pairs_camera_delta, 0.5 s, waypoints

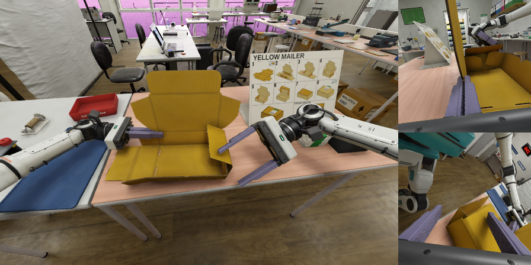R 95 96 412, -84 54 1, -54 -84 -1, 99. L -144 4 532, 100 4 8, 4 68 -74, 2. Base. Head 0 44. Camera 1238, 0 -72 -70

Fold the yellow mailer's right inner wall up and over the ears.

R: position x=+4 y=+4 z=+1 rotation rx=-1.4 ry=-0.6 rz=+2.9 grip=-1 | L: position x=+1 y=+3 z=+3 rotation rx=+0.8 ry=-0.3 rz=+0.2 grip=-2 | base forward=+0 left=+0 turn_left=+0.0 | head pan=+0.5 tilt=+0.0
